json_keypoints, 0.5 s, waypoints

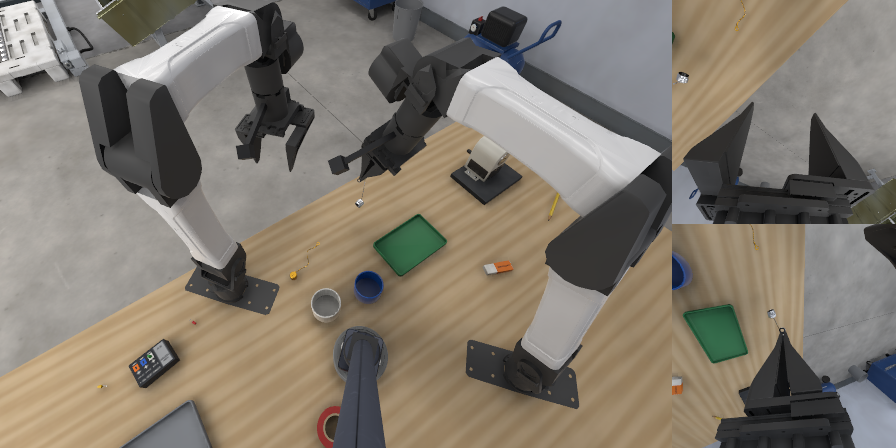R 289 74 188, 19 28 -94, 48 81 34, 2. L 288 265 171, 1 -3 -100, 5 100 -3, 75. Camera -94 19 631, 51 15 -85, 28 -96 0
{"right": {"points": [265.6, 40.5, 300.8, 283.5, 65.2, 184.3, 293.9, 82.7, 191.6]}, "left": {"points": [287.0, 268.1, 291.4, 290.4, 312.4, 170.2, 285.7, 217.5, 172.7]}}

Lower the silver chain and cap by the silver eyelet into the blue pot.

{"right": {"points": [171.1, 16.6, 310.5, 177.1, 34.0, 191.5, 187.1, 50.7, 196.1]}}
